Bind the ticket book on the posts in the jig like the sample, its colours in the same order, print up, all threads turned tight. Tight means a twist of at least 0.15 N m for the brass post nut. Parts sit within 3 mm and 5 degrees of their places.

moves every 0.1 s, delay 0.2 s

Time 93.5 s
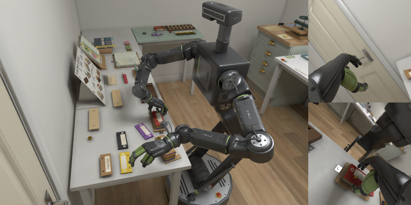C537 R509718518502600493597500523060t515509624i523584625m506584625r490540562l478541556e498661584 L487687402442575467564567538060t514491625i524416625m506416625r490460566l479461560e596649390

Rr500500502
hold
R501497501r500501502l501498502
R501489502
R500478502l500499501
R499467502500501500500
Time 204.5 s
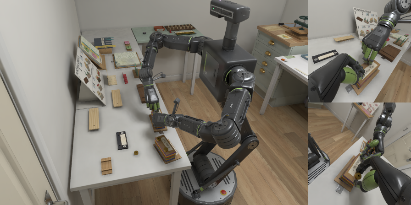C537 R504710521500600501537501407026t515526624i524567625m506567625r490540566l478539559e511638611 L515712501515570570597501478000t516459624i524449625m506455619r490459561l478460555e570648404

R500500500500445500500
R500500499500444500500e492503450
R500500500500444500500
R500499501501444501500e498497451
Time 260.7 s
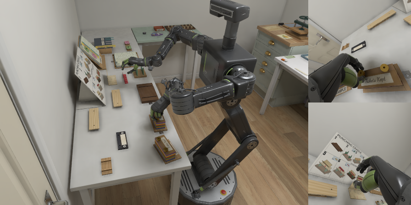C537 R457685598434575508426433509031t515524624i523570625m506570625r490540566l479540559e548640652 L509711503500600500587500549016t515469624i524438626m506438625r490458557l478459552e533639442

R515500494500495500500t501503500i500499500m500499500
R529501488500488500500t501508498i500497499m500497499r500500498l500500498
R543503482498483498500t500502500i500499500m500499500r500500501l500499500
R551504478495479495500t500504499i500498499m500498499r500500499l500500499
R551504475492479490500t500501501i500497501m500496501r500500501l501500501
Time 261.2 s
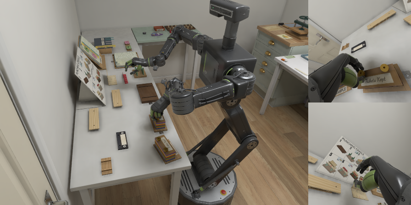C537 R465686594434575500425434500025t515529623i523568625m506568625r490540565l478540558e553640654 L509711503500600500587500549016t515469624i524438626m506438625r490458557l478459552e533639442

R547505474489481485500t500502501
R544505471488482482500t500502501i500497501m500496501
R543506468489482481500t500504500i500494500m500495500
R540506464490482481500t500505500i500493500m500494500
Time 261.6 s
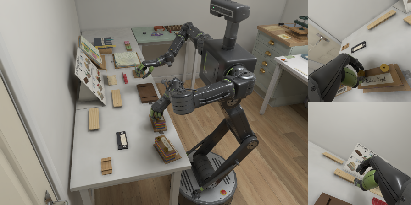C537 R486689582451582472417446486020t515530624i523565626m506564626r490540566l479539559e568637659 L509711503500600500587500549016t515469624i524438626m506438625r490458557l478459552e533639442

R537507461490483481500t500504499i500497499m500498499
R533508457491483480500t500508498i500496498m500496498r500500498l500500498
R527509452492482480500t500504500i500494500m500495500r500500501l500500501
R519509447493482480500i500497501m500496501r500500501l500500501
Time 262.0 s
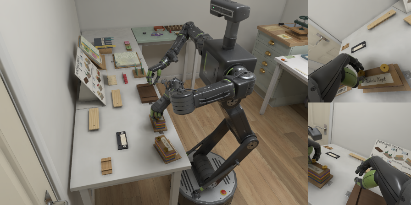C537 R504693565485585450411467470009t515535624i523559625m506559625r490540566l479539559e570636659 L509711503500600500587500549016t515469624i524438626m506438625r490458557l478459552e533639442

R513510444494483479500t500501501i500496501m500496501e439513474
R505510444496485481500t500503501i500495500m500495500e434505465
R498510448497487483500t500504500e437498458
R497513461498491488500t500504499i500496499m500498499
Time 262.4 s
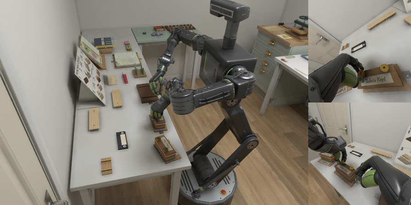C537 R512697542524578442414489449000t515539624i524554626m506554626r490540566l479539560e549642653 L509711503500600500587500549016t515469624i524438626m506438625r490458557l478459552e533639442

R498517478499495494500t500507497i499496498m500497498r500500498l500500498
R501514492499498497500t500509497i499495498m500496498r500500497 L502499500
R502506498t500505499i499498499m500498499r500500497l501500497
Rr500500497
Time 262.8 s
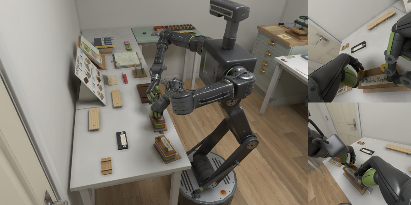C537 R510703527542571444420500440000t515542624i524550625m506551625r490540565l478539559e529642638 L509711503500600500587500549016t515469625i524438626m506438625r490458557l478459552e533639442

Rm500498499r500500497l501501498
Rt500504498r500501498l500501498
hold
hold
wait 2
